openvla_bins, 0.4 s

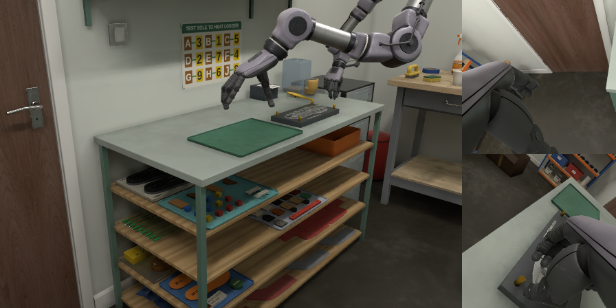R 510 -286 2061, -1 95 33, -54 27 -80, 33, tips 15 23 125, 23 71 125, 5 71 125, -11 40 66, -27 38 59. L 46 -132 1086, -1 94 35, 100 -1 5, 96, tips 15 12 123, 26 -105 124, 5 -106 125, -16 -106 122, -40 -102 103. Base. Camera 1389, 1 -94 -35

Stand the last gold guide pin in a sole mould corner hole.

128 112 121 134 128 128 178 128 117 128 129 139 128 128 139 128 128 128 128 128 128 128 128 128 128 128 128 128 255 128 128 128 128 128 128 128 128 128 128 128 128 128 128 128 128 128 128
